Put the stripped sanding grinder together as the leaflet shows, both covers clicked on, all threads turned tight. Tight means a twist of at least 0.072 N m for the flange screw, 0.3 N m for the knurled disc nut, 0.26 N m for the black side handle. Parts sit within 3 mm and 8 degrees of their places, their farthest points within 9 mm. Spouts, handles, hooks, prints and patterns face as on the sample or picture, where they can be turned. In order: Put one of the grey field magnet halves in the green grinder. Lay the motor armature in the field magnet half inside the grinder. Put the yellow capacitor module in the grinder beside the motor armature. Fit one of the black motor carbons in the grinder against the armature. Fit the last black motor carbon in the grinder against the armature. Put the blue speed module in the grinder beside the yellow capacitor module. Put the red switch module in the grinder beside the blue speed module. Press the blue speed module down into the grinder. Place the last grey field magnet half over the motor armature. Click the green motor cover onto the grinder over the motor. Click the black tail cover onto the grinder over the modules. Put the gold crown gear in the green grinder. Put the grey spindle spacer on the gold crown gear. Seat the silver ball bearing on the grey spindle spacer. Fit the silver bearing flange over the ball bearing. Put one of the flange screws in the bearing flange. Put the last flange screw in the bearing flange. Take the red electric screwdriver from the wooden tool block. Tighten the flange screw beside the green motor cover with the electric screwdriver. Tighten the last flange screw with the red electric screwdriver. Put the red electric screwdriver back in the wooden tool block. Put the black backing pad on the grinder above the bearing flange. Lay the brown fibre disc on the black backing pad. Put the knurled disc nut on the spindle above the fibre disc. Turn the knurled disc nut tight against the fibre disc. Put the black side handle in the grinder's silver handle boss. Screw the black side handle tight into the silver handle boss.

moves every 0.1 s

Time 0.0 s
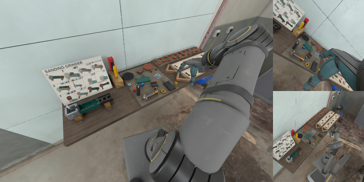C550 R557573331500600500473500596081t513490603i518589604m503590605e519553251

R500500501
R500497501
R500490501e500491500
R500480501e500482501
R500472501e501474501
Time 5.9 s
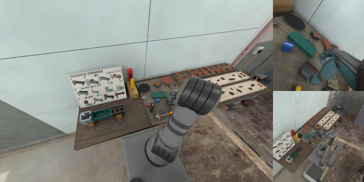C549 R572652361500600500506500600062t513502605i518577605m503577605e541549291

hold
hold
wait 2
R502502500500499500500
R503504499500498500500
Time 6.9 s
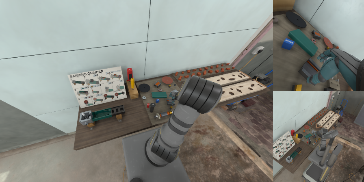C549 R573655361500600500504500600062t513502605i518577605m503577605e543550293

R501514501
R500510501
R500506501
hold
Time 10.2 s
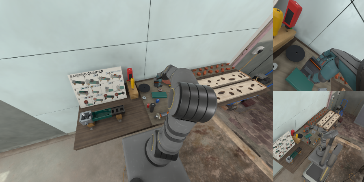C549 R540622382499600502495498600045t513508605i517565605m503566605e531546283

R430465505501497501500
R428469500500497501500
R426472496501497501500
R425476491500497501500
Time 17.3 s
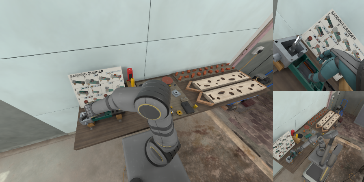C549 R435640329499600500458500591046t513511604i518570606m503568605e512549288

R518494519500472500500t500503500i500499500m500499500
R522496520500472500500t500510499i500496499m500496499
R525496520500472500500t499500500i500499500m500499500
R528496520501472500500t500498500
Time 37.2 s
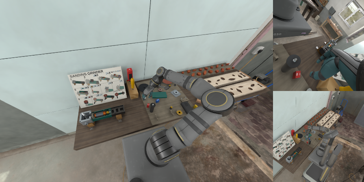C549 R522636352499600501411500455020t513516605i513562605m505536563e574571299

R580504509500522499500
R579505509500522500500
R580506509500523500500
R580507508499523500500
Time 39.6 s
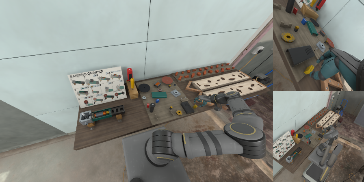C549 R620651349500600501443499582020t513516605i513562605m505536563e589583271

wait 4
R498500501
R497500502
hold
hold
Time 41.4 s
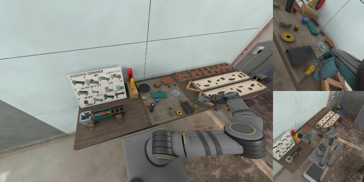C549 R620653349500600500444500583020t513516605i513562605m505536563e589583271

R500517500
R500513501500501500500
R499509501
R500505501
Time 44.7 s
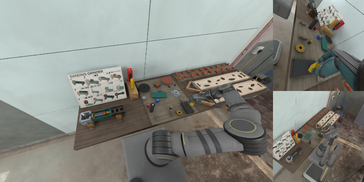C549 R605644347506600503410504544007t513526605i513554605m506537553e587579273

R447481495501473498500
R443481494501473498500
R438481494501473499500
R434481493502473499500
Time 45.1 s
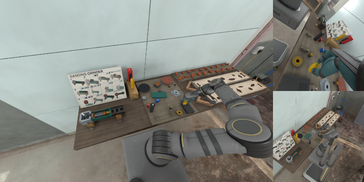C549 R588638346507600506402506518007t513526605i513554605m506537553e583574271

R431481493502473499500
R429482492502473499500
R426482492502473499500e487484498
R425484492502474499500
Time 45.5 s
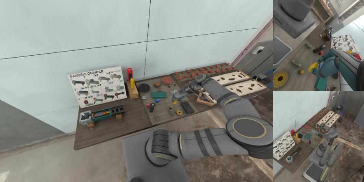C549 R567633344506599511401507489007t513526605i513554605m506537553e579567270

R424485492502474499500
R424486492502474500500
R423488492502474500500
R423490492502474500500
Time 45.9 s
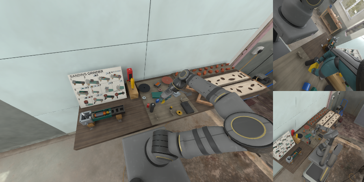C549 R543629342504599514407509463007t513526605i513554605m506537553e575564271

R423492492502475500500
R423494492502475501500
R423496492502474501500
R423499492503474501500e483494540
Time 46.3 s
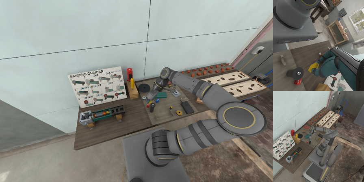C549 R520627339500599517421510440007t513526605i513554605m506537553e573562279

R424501492503473501500e478493543
R426502492503473502500
R428503493503473502500
R432505493502473502500
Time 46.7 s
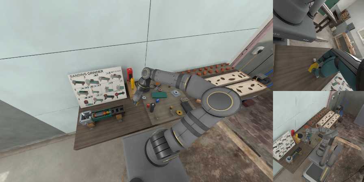C549 R497628337494598519440512421007t513526605i513554605m506537553e566560293

R435506494502474502500
R438507494502473502500
R442507494503473502500
R447508494503473502500
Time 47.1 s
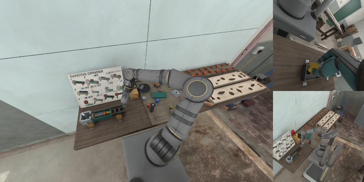C549 R479630335487597518465513407007t513526605i513554605m506537553e555562308

R451508495503473503500
R457509496502474503500
R463509496502474503500
R469510497502474503500t502512496m500501499
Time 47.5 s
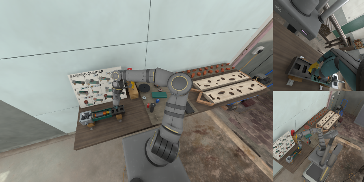C549 R465632334480597516491514401007t513526605i513554605m506537553e544566319

R474511498502473503500
R480514499502475502500
R486518499501477502500
R492519500501481502500
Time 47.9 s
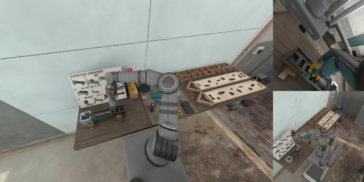C549 R459637333474596511517516403007t514526604i513554605m506538552e536572325

R496519500501486502500
R498514500501491501500
hold
hold
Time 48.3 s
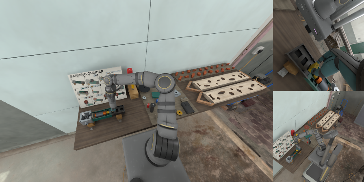C549 R458641333472595509526517405007t514526604i513554605m506538552e533575327

R501500500
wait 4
R501499500
R502499500
hold
hold
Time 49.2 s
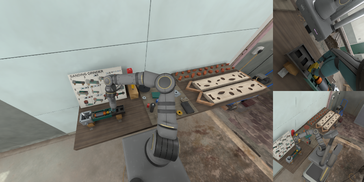C549 R458641333472595509527517405007t514526604i513554605m506538552e533575327

hold
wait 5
R500502500499500501500
R500505500
R500506500
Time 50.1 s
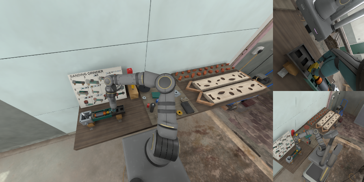C549 R458642333471595509526517405007t514526604i513554605m506538552e534575327

R500505500
R502503500
R504501501
R505500500
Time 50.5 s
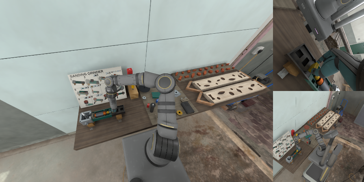C549 R458643333471595508526516405007t514526604i513554605m506538552e534576328

R504500499500500499500
R500500498499500495500
R497501499497501490500
R495501501496501486500
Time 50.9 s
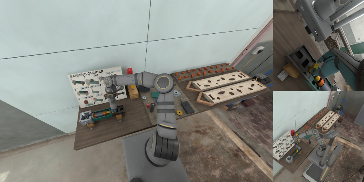C549 R459643333476597507527514405008t514526604i513554605m506538552e532576328

R494501502496501483500
R494502502496501483500
R494502502497501484500
R494502502497501485500
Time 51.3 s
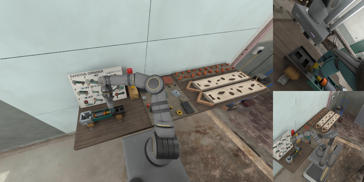C549 R457644333493600503527505404008t514526604i513554605m506538552e523579329

R495502502497501486500
R496505502498500490500
R497506501499500494500
R499506501
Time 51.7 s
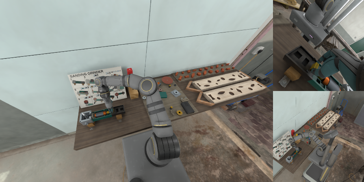C549 R456646333504600501527500404008t514526604i513554605m506538552e516582330

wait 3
Rt500506498i500494498
Rt500499500i500499500
Ri500501500
Rt500499500i500502500
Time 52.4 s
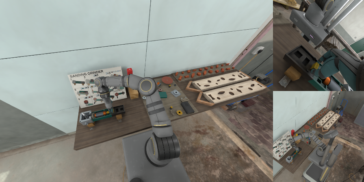C549 R456646334504600501527500404010t513524604i513556605m506538552e515582330

Rt500498500i500502500
Rt500497500i500503500
Rt500495500i500504500m500499504
R500499500i500503500m500499505
Rm500500505
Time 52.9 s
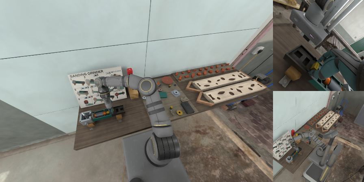C549 R456646334504600501527500404016t513520604i513560605m506537555e515583330

Rm500500505
Rt499498500m500500505
Rt499499500
hold
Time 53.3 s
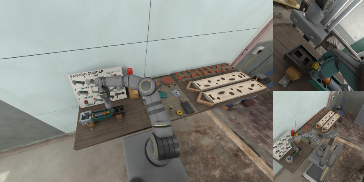C549 R456646333504600501527500404017t513519604i513560605m506537561e515582330

Rt499499500m500500501
Rt499498500
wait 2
R502490501t500501500i500498500
R507481502500499499500t500505499i500494499m500500499
R525476504501497497500t501510498i501490498m500500497
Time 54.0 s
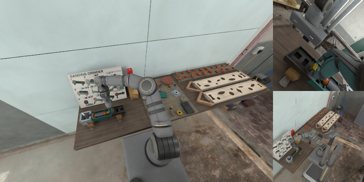C549 R457643334505600501528500404013t513521604i513557605m506537561e515582329

R545477505501495496500t501512497i501489497
R562481507501495495500t500497501i500503501m500500502
R572484508501495495500i499507502m500500502
R576486508501496496500
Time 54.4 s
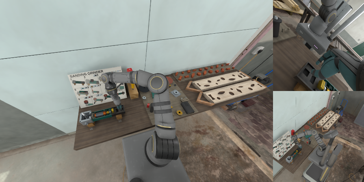C549 R474637336509600503532500405012t513522604i513557605m506536562e525574327

R578487508501496496500m500500501
R579489508501496496500e549477475
R579490508501496496500
R579492508501496497500
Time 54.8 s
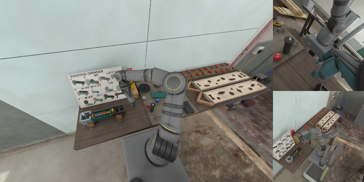C549 R498634338512599505536500407015t513520604i513558606m506536562e541566320

R579494509501497497500
R579497509501497497500
R579500509501497496500
R579504509501497496500
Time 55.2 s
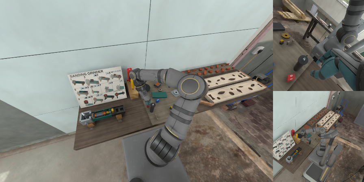C549 R521633341514599507539500408015t513520604i513558606m506536562e552561310

R579507508501496496500
R578512508501496496500
R577517508501496496500e526503481
R575522509501496496500
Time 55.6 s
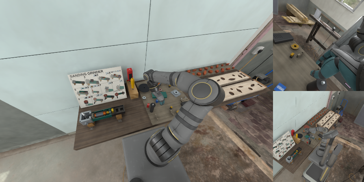C549 R545637343518598508542500409015t513520604i513558606m506536562e559560302

R573527508502496496500
R567532508502495496500
R558535506502495496500e522515497
R542533505502495497500e519517502
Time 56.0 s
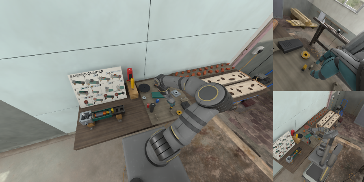C549 R565646345521597510546499411015t513520604i513558606m506536562e566563299

R527530503502496497500
R513520502
R505512501
hold
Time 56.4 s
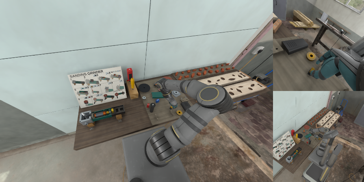C549 R570652346523597512549500413015t513520604i513558606m506536562e570567300

hold
R500500501
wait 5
R499500501
hold
hold
hold
R500505500
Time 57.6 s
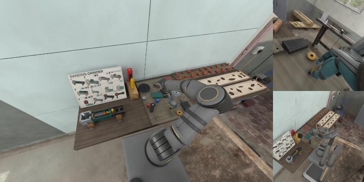C549 R570653346523597513549500413015t513520604i513558606m506536562e570567301

R500510500
R500514500
R500515500
R500512500
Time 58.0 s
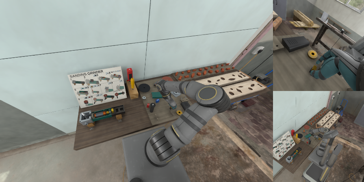C549 R570656346523597512549500413015t513520604i513558606m506536562e571569302

R500509501
hold
hold
hold
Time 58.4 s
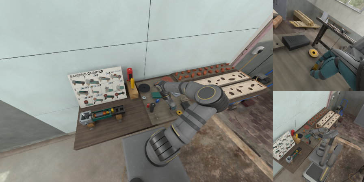C549 R570658346523597512549500413015t513520604i513558606m506536562e571570303

R500500500t500503500i500496500
Rt500505500i500494500
Rt500505500i500494500
Rt500504500i501494500
Rt500504500i501494500
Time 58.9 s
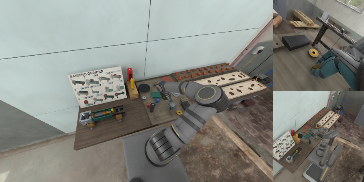C549 R570658346523597513549500413007t513525604i513552606m506536562e571570303

Rt500504500i501494500
Rt500501500i500497500
Rt500504499i500495498m500500499
Rt500509497i501491496m500500497
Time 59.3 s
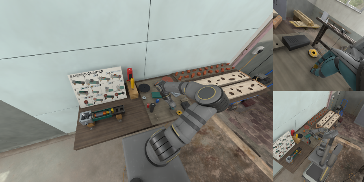C549 R570658346523597513549500413005t513526605i513549606m506536562e571570303

Rt501511496i502489495
Ri502490496m500500497
Rt501512497i502489497m500500497
hold
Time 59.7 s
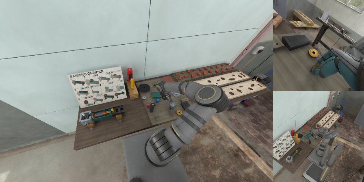C549 R570658346523597513549500413003t513527604i514548605m506537558e571570303

Rm500500497
hold
hold
R500490500500501500500i502488495m500500498
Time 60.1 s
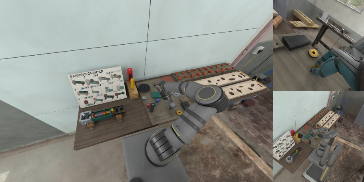C549 R570658346523597513549500413003t512527605i514549606m506537556e571570303

R499478499499503500500
R497461496499507500500e493483485
R494450492498511500500t502511497i501489496m500501498e490480482
R486453486497516501500
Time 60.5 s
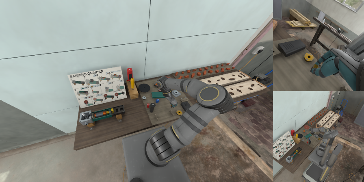C549 R569647345523597510543499409003t512527605i514548606m506537553e569566300

R478464480496521501500
R467478476496524501500
R458488474496526501500
R449494474496526502500
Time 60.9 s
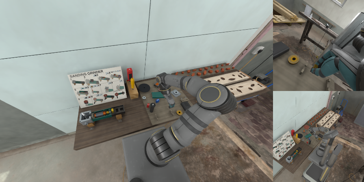C549 R559640337524597501519496402004t513527605i514548606m506538553e566562297

R441496475496526502500
R434497477496526502500
R430496480496526502500
R427496483497525503500
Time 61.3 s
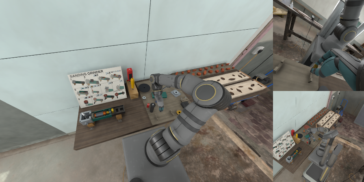C549 R540639330521597492493493400004t513527605i514548606m506538553e562560299

R426496485497524503500
R425495488497523504500
R424495490497522504500
R424495492497522504500
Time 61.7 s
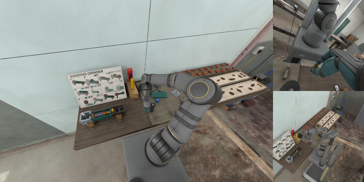C549 R517637326515598485470490405004t513527605i514548606m506538553e558560303

R424495493498522503500
R424495494498522503500
R423494496498523504500
R423494498498523504500
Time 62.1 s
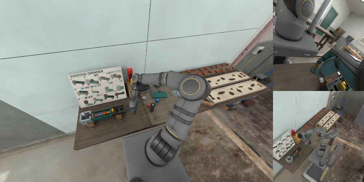C549 R494636324508598480450487414004t513527605i514548606m506538553e553561308

R424494500499524504500
R425495504499525504500
R426495507499525505500
R430495511500526505500
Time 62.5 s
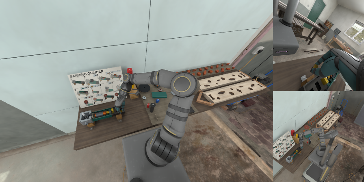C549 R471634325500598478431484430004t513527605i514548606m506538553e546562313

R435495514500526505500
R443496517500527505500t502512496
R451498519500527505500
R462506520501526505500
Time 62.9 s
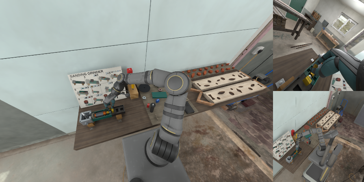C549 R454633330489597479415480451003t513527604i514549606m506538553e541563317

R472513519501523504500
R482520514501519503500
R490523509501514502500
R496518505
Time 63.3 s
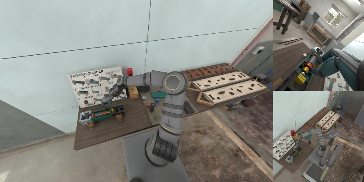C549 R447638334483597483408478468003t513527604i514549606m506538553e540565318

hold
hold
hold
hold
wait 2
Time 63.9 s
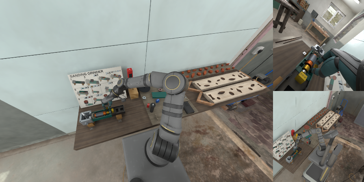C549 R447640335482597484407478470003t513527604i514549606m506538553e540566319

R500500500495499499500
R500500501490499497500
R500501501486498496500
R500501501485498496500
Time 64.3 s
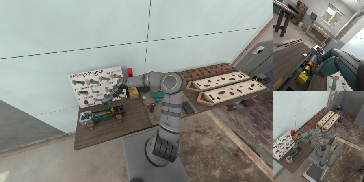C549 R447640335485595474407477471003t513527604i514549606m506538553e539567321

R500503501489498497500
R500505501
R500506502
R500506504
